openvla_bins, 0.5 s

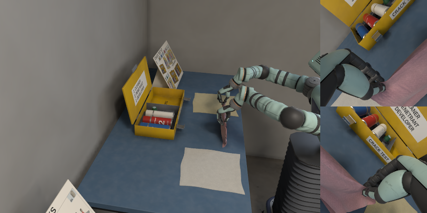R 365 -23 1718, 2 88 48, -98 -7 17, 0, tips 14 33 104, 18 42 105, 4 42 105. L 324 83 1531, 2 88 48, 98 7 -17, 0, tips 13 -29 104, 18 -39 104, 4 -37 105. Base. Camera 946, 2 -87 -49

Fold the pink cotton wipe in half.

102 150 145 126 132 120 0 128 128 128 128 128 128 128 128 128 101 149 145 127 131 122 0 128 128 128 128 128 128 128 128 128 128 128 128
